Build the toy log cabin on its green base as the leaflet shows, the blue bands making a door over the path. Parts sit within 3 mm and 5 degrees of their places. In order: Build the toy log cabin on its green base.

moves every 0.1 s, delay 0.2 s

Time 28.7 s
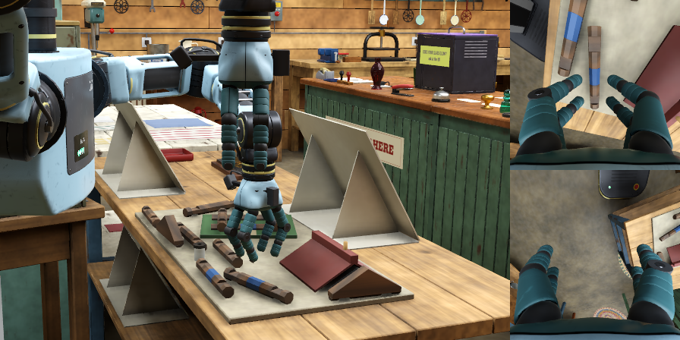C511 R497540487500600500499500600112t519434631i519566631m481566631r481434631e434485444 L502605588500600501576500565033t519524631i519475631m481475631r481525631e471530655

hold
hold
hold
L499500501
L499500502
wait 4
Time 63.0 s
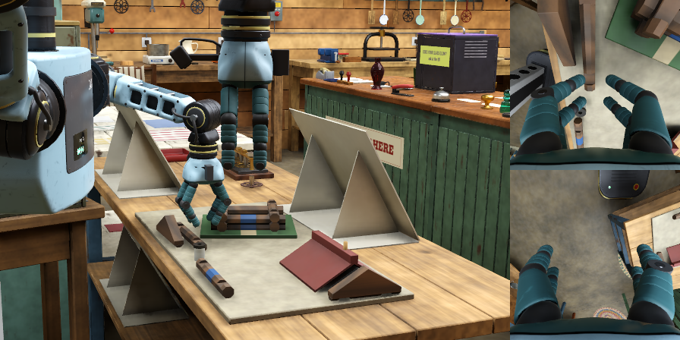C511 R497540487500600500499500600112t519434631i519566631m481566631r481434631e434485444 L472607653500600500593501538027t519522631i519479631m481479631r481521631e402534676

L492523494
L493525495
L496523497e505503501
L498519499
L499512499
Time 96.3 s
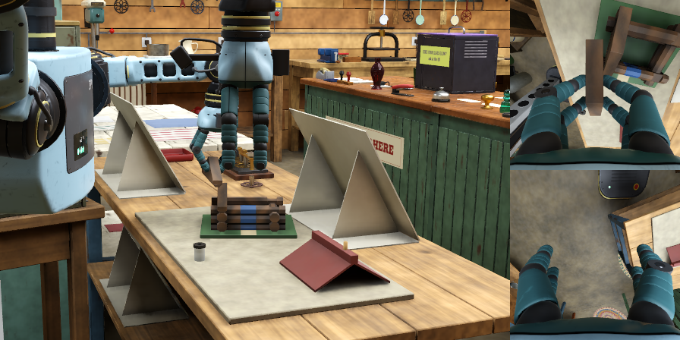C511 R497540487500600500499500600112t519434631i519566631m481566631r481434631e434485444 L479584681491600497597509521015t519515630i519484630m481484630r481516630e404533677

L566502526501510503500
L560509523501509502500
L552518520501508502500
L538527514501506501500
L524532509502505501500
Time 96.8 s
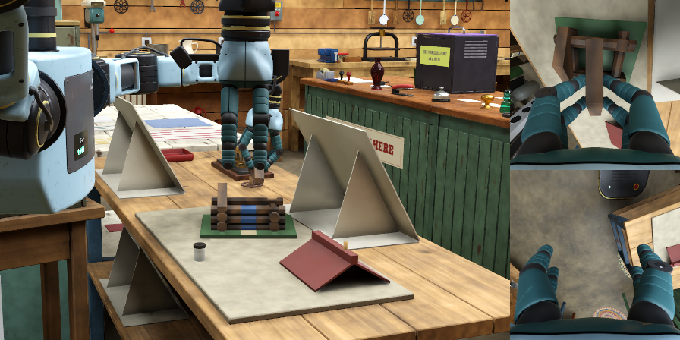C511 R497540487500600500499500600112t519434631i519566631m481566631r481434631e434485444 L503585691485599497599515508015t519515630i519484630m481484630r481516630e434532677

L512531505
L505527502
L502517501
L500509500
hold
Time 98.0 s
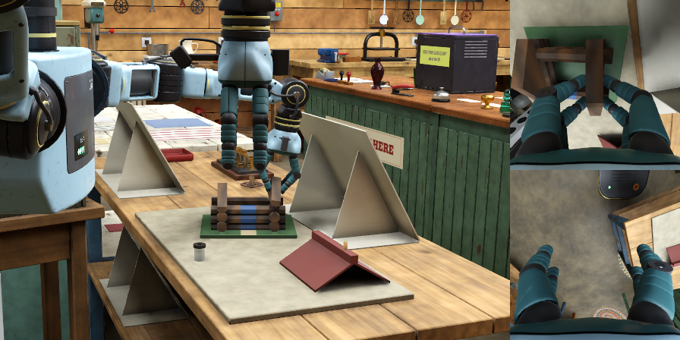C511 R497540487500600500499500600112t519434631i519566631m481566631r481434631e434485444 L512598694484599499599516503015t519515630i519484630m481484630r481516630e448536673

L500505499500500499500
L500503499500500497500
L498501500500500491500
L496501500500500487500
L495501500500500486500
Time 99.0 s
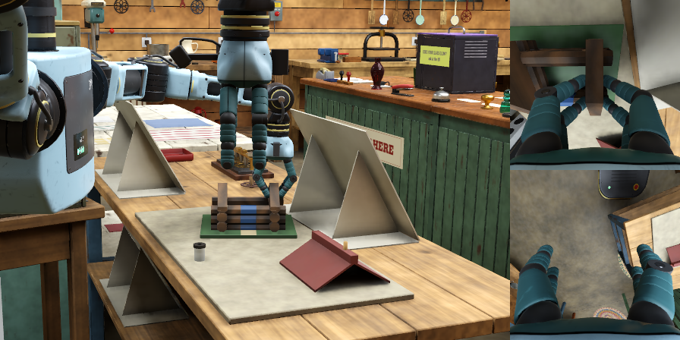C511 R497540487500600500499500600112t519434631i519566631m481566631r481434631e434485444 L511602695498600499600502502015t519515630i519484630m481484630r481516630e439535676

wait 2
Lt500489496i500519492m500518492r500483493
L499500499t500499500i500499500m500500501r500499500
Lt500502500i500498500m500498500r500502500
L499498499t500504500i500496500m500496500r500504500
L499490499t500506500i500495500m500494499r500506500
L499479498t500507500i500494500m500493500r500507500
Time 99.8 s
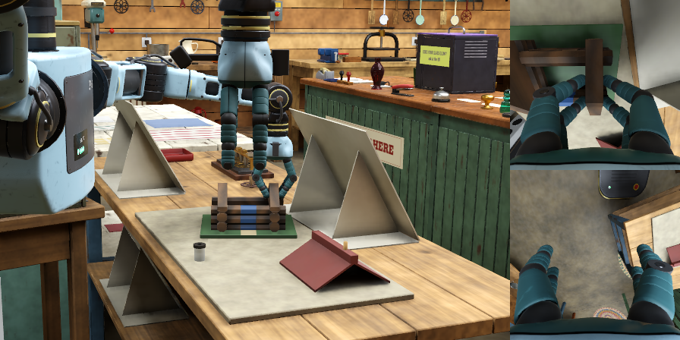C511 R497540487500600500499500600112t519434631i519566631m481566631r481434631e434485444 L511602694499600499600501501020t519517630i519481631m481482631r481518631e438535676

L501465493500499500500i500496500m500495500r500504500
L503457485500498500500r500502500
L509461469500496500500
L515471452500494500500t500500501
Re500500500 L520486439500493500500e517496495
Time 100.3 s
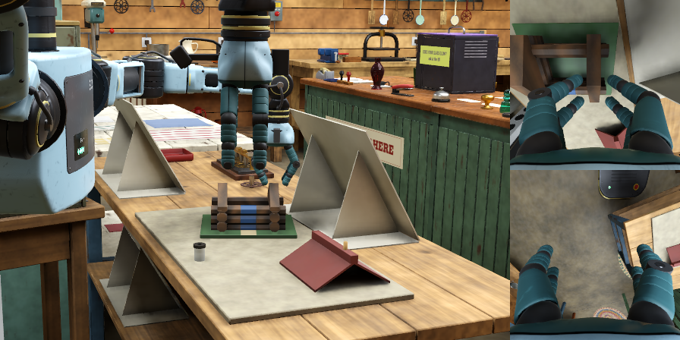C511 R497540487500600500499500600112t519434631i519566631m481566631r481434631e434485444 L512592692499600499600501503033t519524630i519476631m481475631r481524631e437534676

L523499432500492500500
L523506429500492500500
L523510428500491500500
L523511428500491500500
L523512428500491499500
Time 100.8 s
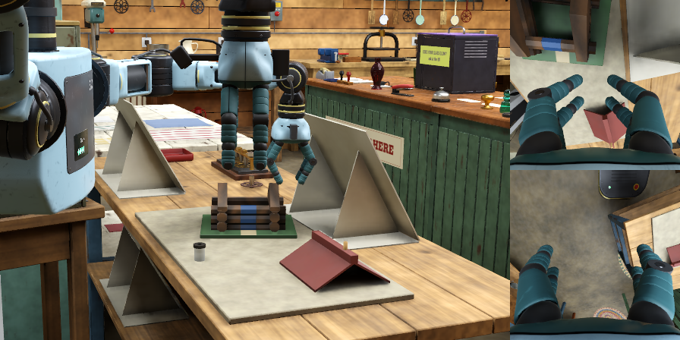C511 R497540487499600500499500600112t519434631i519566631m481566631r481434631e434485444 L520589669499600500599501512033t519524631i519475631m481475631r481524631e443533675

L523512428500491499500
L523512428500491499500e537504477
L523511429499492499500e540502473
L522511431499492499500
L520509436499493499500
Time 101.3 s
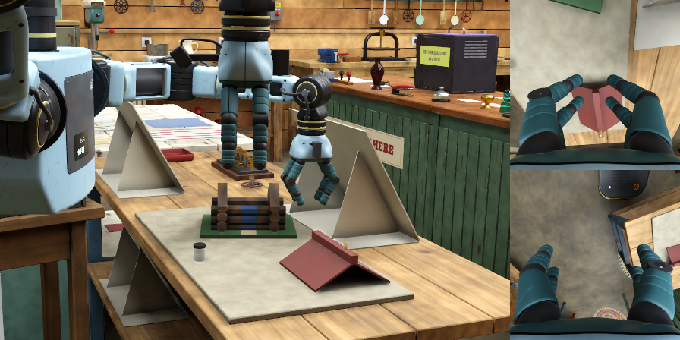C511 R497540487500600500499500600112t519434631i519566631m481566631r481434631e434485444 L530593641500600500597500524033t519524631i519475631m481475631r481524631e456535668

L518509442500494499500
L515507452500495499500
L512506461500496500500
L507504474
hold
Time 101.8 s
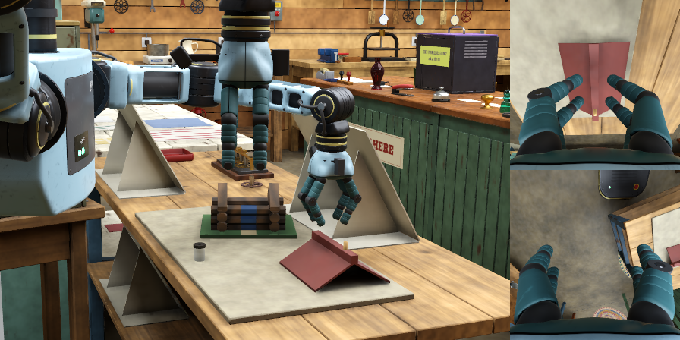C511 R497540487500600500499500600112t519434631i519566631m481566631r481434631e434485444 L537597620500600500595500532033t519524631i519475631m481475631r481524631e470536657

hold
hold
hold
hold
hold
hold
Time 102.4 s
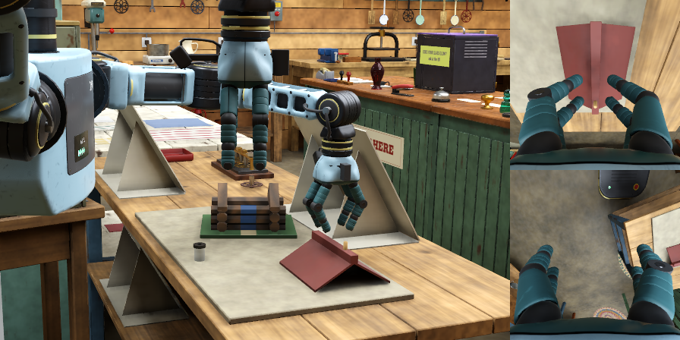C511 R497540487500600500499500600112t519434631i519566631m481566631r481434631e434485444 L539598614500600500594500534033t519524631i519475631m481475631r481524631e473537653

hold
L499499501
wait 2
L499508502
L499516502
L499524502
L499526501
L498524501
L498519500
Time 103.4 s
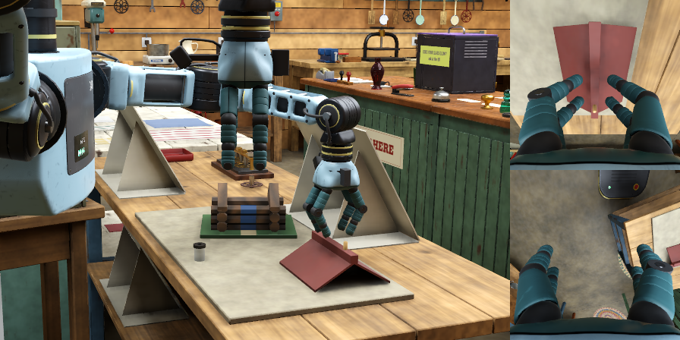C511 R497540487500600500499500600112t519434631i519566631m481566631r481434631e434485444 L539601614500600500594500534033t519524631i519475631m481475631r481524631e473538653

L498513500
hold
hold
hold
hold
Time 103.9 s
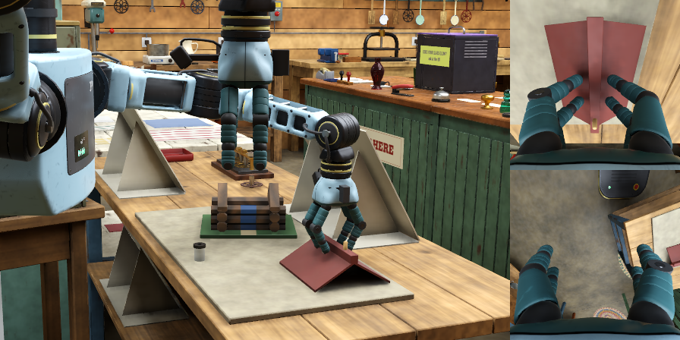C511 R497540487500600500499500600112t519434631i519566631m481566631r481434631e434485444 L539609614500600500594500534033t519524631i519475631m481475631r481524631e473541652

Lt500494499i500505500m500505500r500495500
L499500500t500487499i500511500m500511500r500489500
Lt500488500m500511500r500489500
Lt500499500i500502500m500503500r500498500
Lt500495497i500510496m500511496r500489496
Lt500485492i500525487m500525487r500476487
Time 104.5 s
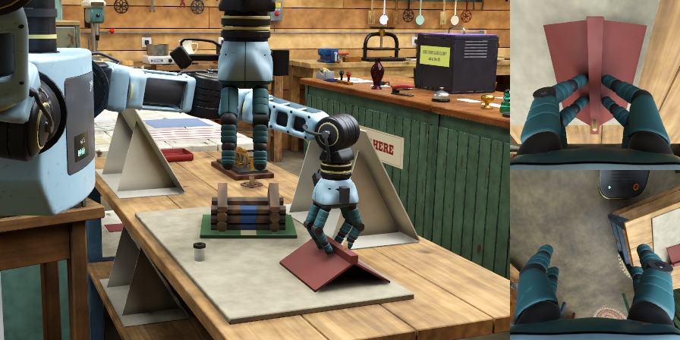C511 R497540487500600500499500600112t519434631i519566631m481566631r481434631e434485444 L539609614500600500594500534015t519514631i519483631m481483631r481516631e473541652

Lt500475486i500537477m500536476r500464476
L499498500t500476486i500535476m500536475r500464475
L499489500i500535477m500535476
L499478501500499499500t500477487r500465476
L497464504500497499500
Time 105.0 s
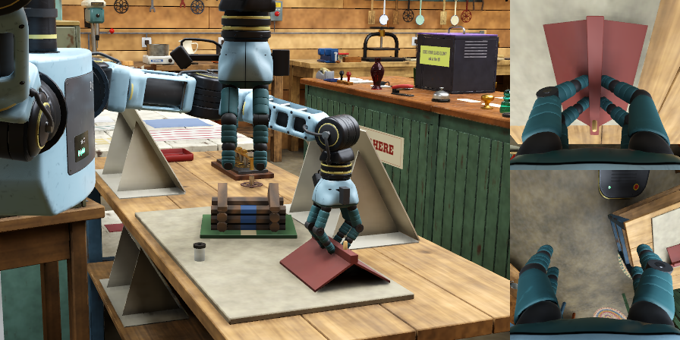C511 R497540487499600500499500600112t519434631i519566631m481566631r481434631e434485444 L539610614500600500594500534009t519512629i519487629m481487629r481512629e473541652

L495453508500493499500
L488448520500488500500
L482448531499483500500
L475458544499479500500
L471469553499477500500
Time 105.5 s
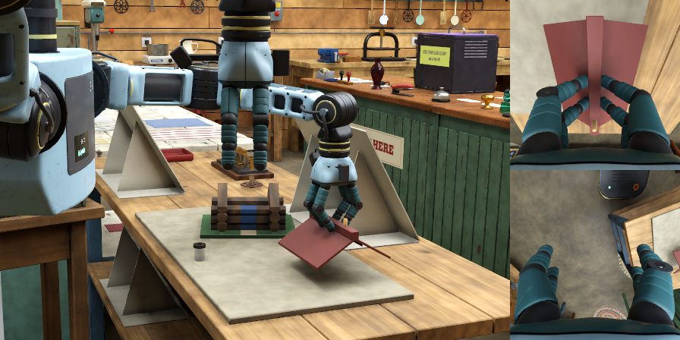C511 R497540487499600500499500600112t519434631i519566631m481566631r481434631e434485444 L538599616501600500592499538009t519512629i519487629m481487629r481512629e471536655

L468479557499476500500
L468486558499475501500
L468488557499475500500
L469490556499475500500
L468490555499475500500
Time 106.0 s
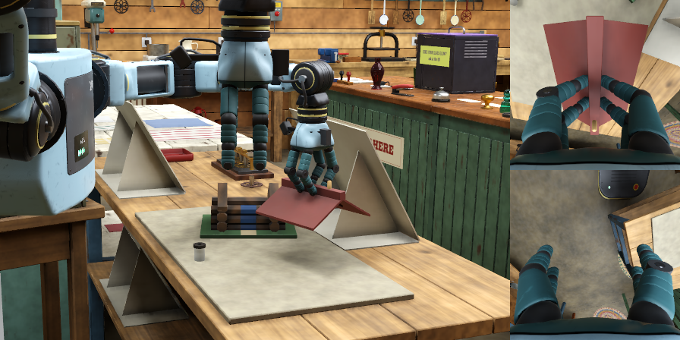C511 R497540487499600500499500600112t519434631i519566631m481566631r481434631e434485444 L529585633502600499578499562009t519512629i519487629m481487629r481512629e457533668

L469491555499475500500
L469490555500475500500
L469491555500475500500
L469490555500475500500
L468490556500475500500
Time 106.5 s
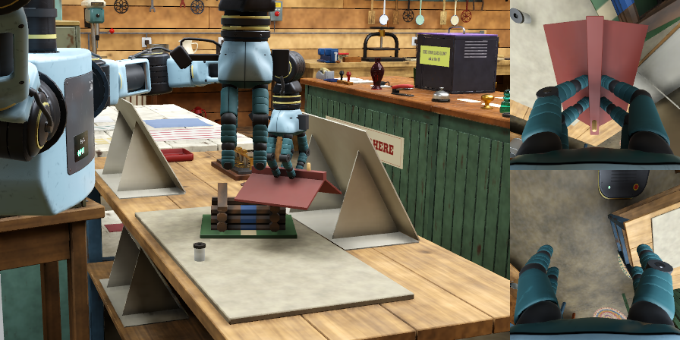C511 R497540487499600500499500600112t519434631i519566631m481566631r481434631e434485444 L516581657503600498551500586009t519512629i519487629m481487629r481512629e440532676

L467490558500475499500
L466491559500476499500
L468498557501477499500
L471507551501480500500
L478519538501483500500
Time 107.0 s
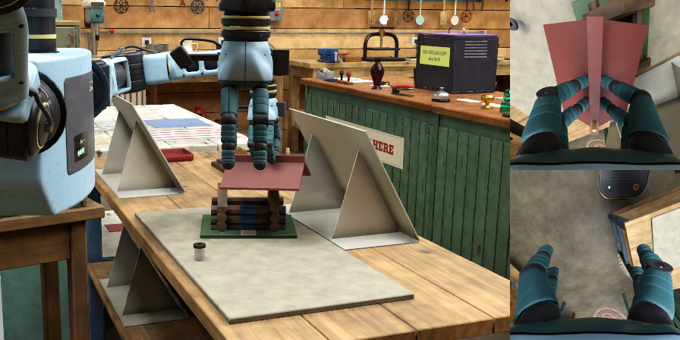C511 R497540487499600500499500600112t519434631i519566631m481566631r481434631e434485444 L504578679504600499520501598009t519512629i519487629m481487629r481512629e426532678

L485528525501488500500
L492529513501492500500
L495526505
L497517501
hold
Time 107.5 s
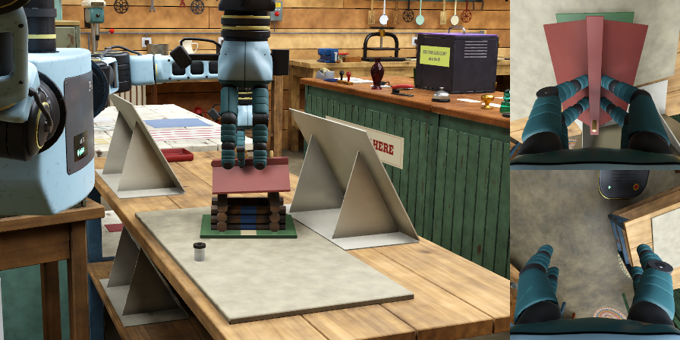C511 R497540487500600500499500600112t519434631i519566631m481566631r481434631e434485444 L497584693505600500499500600009t519512629i519487629m481487629r481512629e419532679

hold
hold
hold
Lt500478488i500535476
hold
L500498498
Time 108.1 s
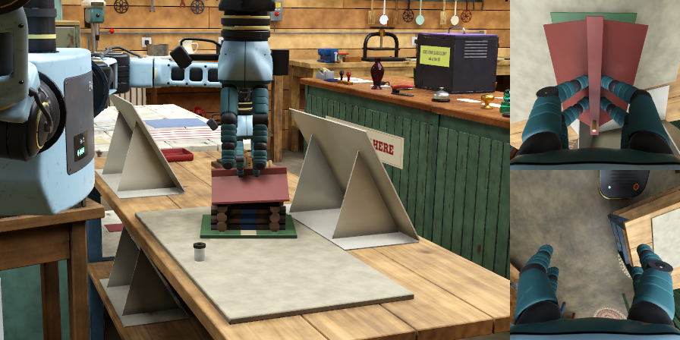C511 R497540487500600500499500600112t519434631i519566631m481566631r481434631e434485444 L496590694505600501497500600009t519512629i519487629m481487629r481512629e418532679

hold
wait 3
L498502498498500499500
L498505498498500498500
L497508499498500498500
L498508499
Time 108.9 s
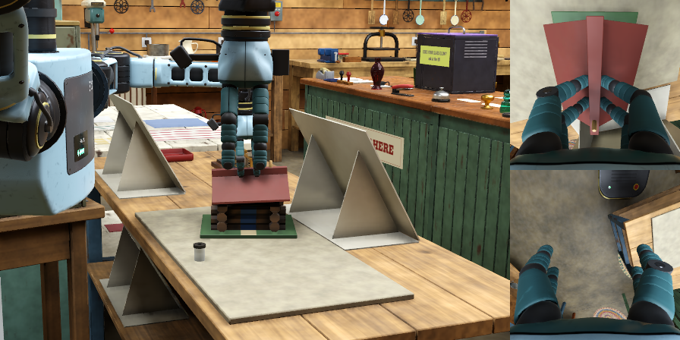C511 R497540487499600500499500600112t519434631i519566631m481566631r481434631e434485444 L496590694505600500497500600009t519512629i519487629m481487629r481512629e418532679

L496505499
L496502499
L496502499500500503500
L498502499500500505500
L500503499500500505500
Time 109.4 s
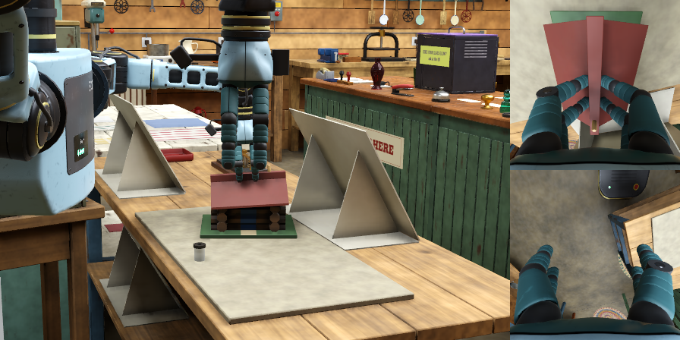C511 R497540487499600500499500600112t519434631i519566631m481566631r481434631e434485444 L495592694506600498497502600009t519512629i519487629m481487629r481512629e417532679

L502502499
L501501499
L500500499500500501500
hold
hold
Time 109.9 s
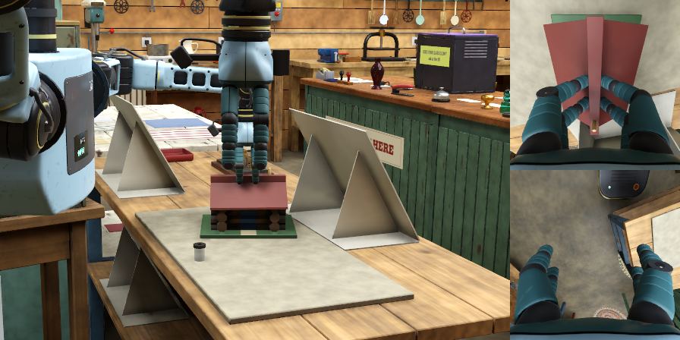C511 R497540487499600500499500600112t519434631i519566631m481566631r481434631e434485444 L496594694501600498497502600009t519512629i519487629m481487629r481512629e420532679

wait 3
Lt500483492i500528483m500528483r500472483
L499498499t500494498i500510496m500510496r500490496
Lt500501500i500499500m500499500r500501500
L499497499t500503500i500497500m500497500r500503500
L499490498t500505500i500495500m500495500r500505500
L498482496t500511501i500490501m500490501r500512501
L496475488t500510501i500490501m500490501
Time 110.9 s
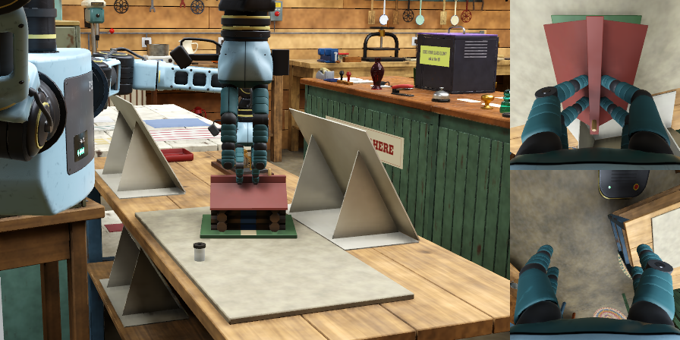C511 R497540487500600500499500600112t519434631i519566631m481566631r481434631e434485444 L496594694501600498497502600014t519515629i519484630m481484630r481515630e420532679

L492473477t500507501r500508501
L488483462500499500500t500503501
Re501499500 L484495450e482502499
L481506440500498501500
L479511436500498501500t500501500
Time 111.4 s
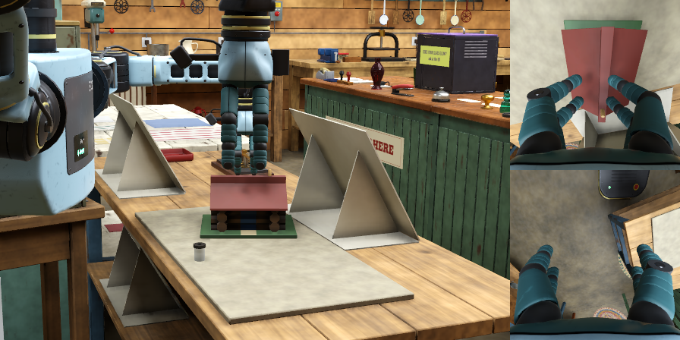C511 R497540487499600500499500600112t519434631i519566631m481566631r481434631e434485444 L495587690501600498497502600034t519525630i519475631m481475631r481525631e417532679

L478514434500498501500
L478515433500498501500
L478515433499497501500
L479515434
L479515435499498501500
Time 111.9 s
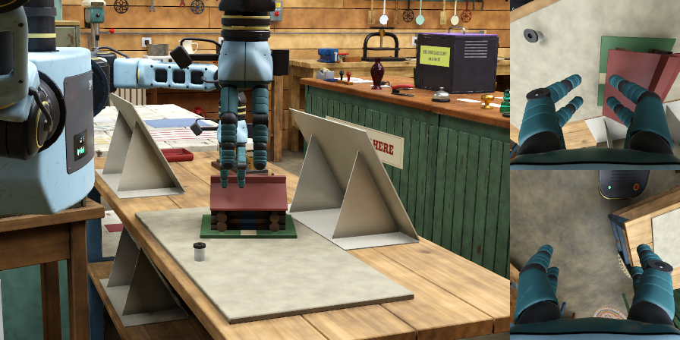C511 R497540487499600500499500600112t519434631i519566631m481566631r481434631e434485444 L488589668501600500494500600037t519527631i519474631m481474631r481526631e411532678

L479516438500498501500
L481518444
L484521453
L489524467499499500500
L493525480
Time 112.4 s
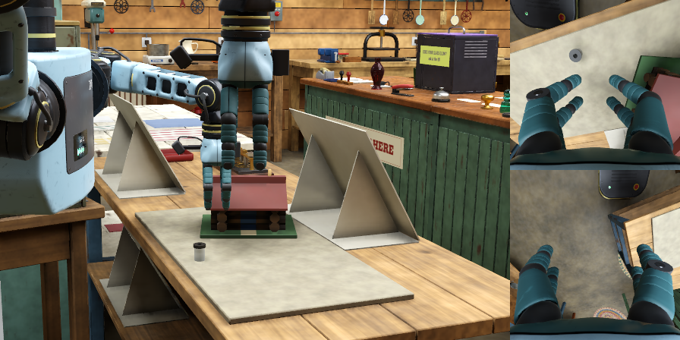C511 R497540487499600500499500600112t519434631i519566631m481566631r481434631e434485444 L480595643500600501491499600037t519527631i519474631m481474631r481526631e414532678

L496520491
hold
hold
hold
hold
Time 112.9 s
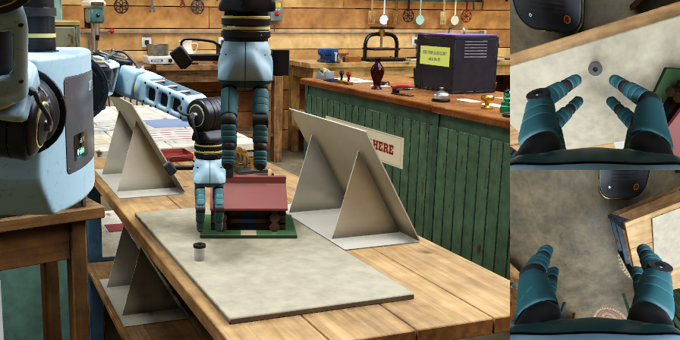C511 R497540487500600500499500600112t519434631i519566631m481566631r481434631e434485444 L477604633500600501490499599037t519527631i519474631m481474631r481526631e418533679

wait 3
L499500500
hold
hold
L499510500500502500500
L499520500500505500500
L499529500500505500500
L499531500
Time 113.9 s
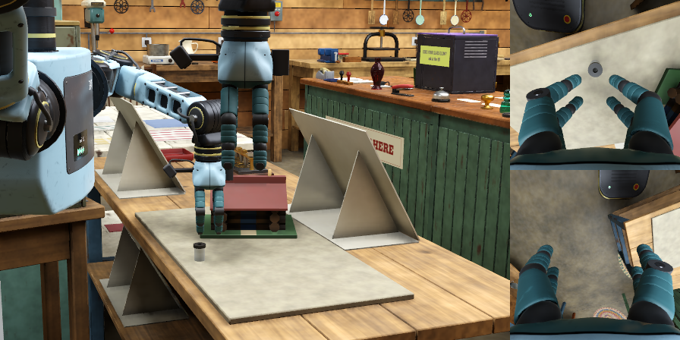C511 R497540487500600500499500600112t519434631i519566631m481566631r481434631e434485444 L477606633500600500491500600037t519527631i519474631m481474631r481526631e418533679

L498529499
L498524499
L498516499
hold
hold
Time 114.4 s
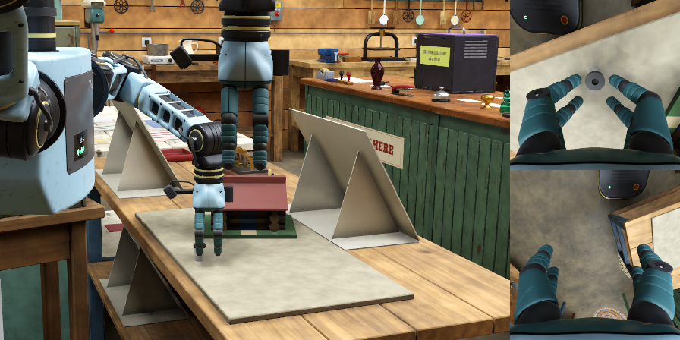C511 R497540487500600500499500600112t519434631i519566631m481566631r481434631e434485444 L477616633500600500494500600037t519527631i519474631m481474631r481526631e422534679

hold
hold
Lt500494500i500505500m500505500r500494500
L500500500t500488500i500511500m500511500r500489500
Lm500511500
Lt500498499i500504499m500505499r500495499
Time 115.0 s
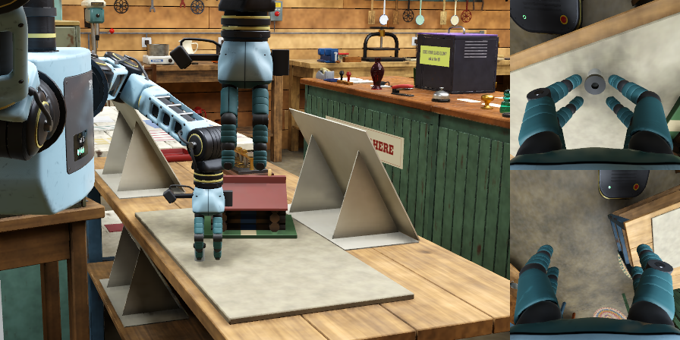C511 R497540487500600500499500600112t519434631i519566631m481566631r481434631e434485444 L477618633500600500494500600035t519526631i519474631m481474631r481525631e423535679

Lt500497500i500503500m500503500r500497500
Lt500497499i500504499m500503499r500496499
Lt500492498i500510497m500510497r500490497
L499498500t500489496i500516494m500515494r500485494
L499491500
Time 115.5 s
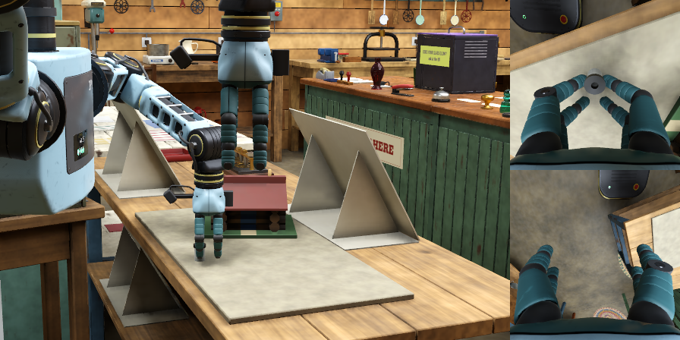C511 R497540487500600500499500600112t519434631i519566631m481566631r481434631e434485444 L477619633500600500494500600018t519517631i519482631m481484630r481515631e423535679

L501481503i500517494
L506472511t500490497m500506498
L513467522
L520466535
Re501500500 L526467545500501500500e491499500
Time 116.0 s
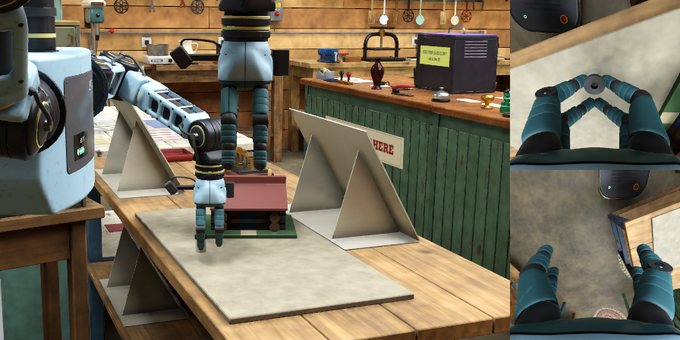C511 R497540487499600500499500600112t519434631i519566631m481566631r481434631e434485444 L478613634500600500494500600015t519515631i519484631m481494627r481506627e421534679

L530469551t500491497i500514495m500504499r500496499
L531469554t500492497i500512495m500502499r500498499
L532470555t500493498i500511496
L532469555t500494498i500510497m500500499r500499500
L532469555r500499500
